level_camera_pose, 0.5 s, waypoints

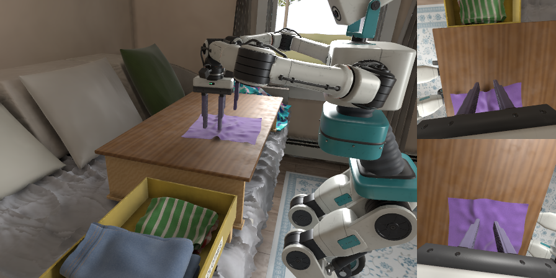R 98 360 1226, -1 100 0, 96 1 -28, 40. L 20 353 965, 0 100 0, -97 0 24, 41. Base. Camera 1184, 1 39 92, 100 -2 0
R524590556499600500596501472040 L505588491500600500403500524041 B500500500

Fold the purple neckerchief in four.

R527590567499600500596501472040 L509589507500600501403500523041
